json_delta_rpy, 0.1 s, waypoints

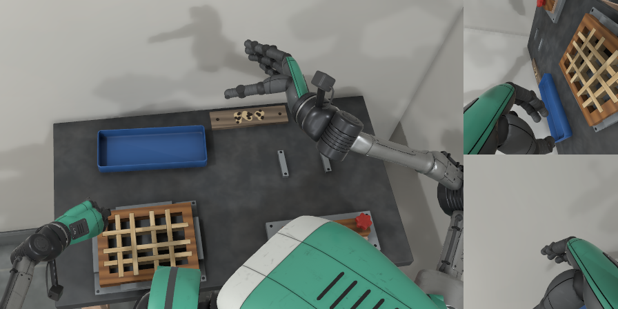R 436 125 608, 22 94 -25, 97 -25 -7, 96, tips 15 -12 123, 21 106 124, 4 106 125, -13 107 122, -28 104 102. L 307 432 191, 60 24 -76, -38 93 -1, 28, tips 15 -25 125, 24 -68 125, 6 -68 126, -10 -40 65, -21 -39 59. Base. Camera -225 154 1459, 50 -2 -87, 7 -100 6

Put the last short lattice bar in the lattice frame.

{"right": {"position": {"x": 1.7, "y": 0.3, "z": 0.7}, "rotation": {"roll": -0.1, "pitch": 0.2, "yaw": -0.1}}, "left": {"position": {"x": -5.8, "y": 28.0, "z": 28.4}, "rotation": {"roll": 2.7, "pitch": -7.0, "yaw": 2.0}, "thumb": {"thumb_x": 0.0, "thumb_y": -0.1, "thumb_z": 0.0}, "index": {"index_x": 0.5, "index_y": 0.2, "index_z": 0.0}, "middle": {"middle_x": 0.0, "middle_y": -0.1, "middle_z": 0.0}, "ring": {"ring_x": -0.1, "ring_y": -0.6, "ring_z": 0.4}, "little": {"little_x": 0.2, "little_y": -0.7, "little_z": -0.5}}, "base": {"forward": 0.0, "left": 0.6, "turn_left": 0.0}}
